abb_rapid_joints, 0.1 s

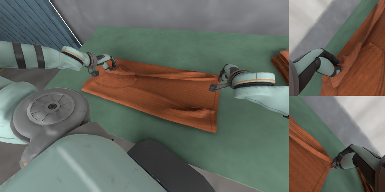R joints 84 40 -76 106 48 -78 100, 570 11 50, 25 9 -96, 91 32 27, 0, tips 12 54 95, 17 34 100, 4 35 100. L joints 79 135 -106 135 35 -18 77, 356 475 64, 14 1 -99, -99 -10 -14, 1, tips 14 -35 102, 18 -48 104, 4 -49 104. Torso joints 169. Base. Head 38 50. Camera 165 49 466, 32 39 -86, 60 -79 -14
T_ROB_R: MoveAbsJ [84.2,40.1,-75.7,106.2,48.3,-78.0,100.3], vmax, fine, tool0;
T_ROB_R: g_MoveTo 0.0;
T_ROB_R: Set_thumb [12.0,53.9,95.1];
T_ROB_R: Set_index [16.9,33.7,100.1];
T_ROB_R: Set_middle [4.1,35.3,100.0];
T_ROB_L: MoveAbsJ [79.5,135.1,-106.0,134.6,34.6,-17.8,77.0], vmax, fine, tool0;
T_ROB_L: g_MoveTo 0.7;
T_ROB_L: Set_thumb [14.1,-35.3,102.4];
T_ROB_L: Set_index [17.7,-48.2,104.4];
T_ROB_L: Set_middle [3.6,-49.0,104.0];
Set_torso [168.7];
Set_base [0.0,0.0,0.0];
Set_head [38.0,50.0];

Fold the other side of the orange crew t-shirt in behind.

T_ROB_R: MoveAbsJ [83.7,40.4,-76.7,106.7,45.8,-76.8,101.0], vmax, fine, tool0;
T_ROB_R: g_MoveTo 0.5;
T_ROB_R: Set_thumb [17.1,67.8,84.5];
T_ROB_R: Set_index [15.9,21.6,92.1];
T_ROB_R: Set_middle [3.8,32.0,98.0];
T_ROB_L: MoveAbsJ [85.2,135.0,-113.6,134.3,28.2,-17.8,79.6], vmax, fine, tool0;
T_ROB_L: g_MoveTo 0.0;
T_ROB_L: Set_thumb [14.6,-45.1,98.3];
T_ROB_L: Set_index [16.8,-41.0,102.0];
T_ROB_L: Set_middle [3.7,-46.7,102.9];
Set_base [0.2,0.0,0.0];
